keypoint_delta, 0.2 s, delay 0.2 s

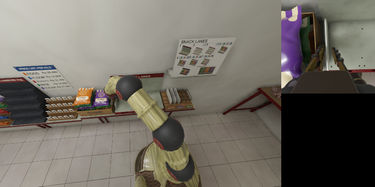R -260 851 544, -4 97 26, 100 1 9, 29. Base. Head -6 53. Camera 1789, 0 80 60, 100 0 0

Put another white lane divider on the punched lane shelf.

R503464486
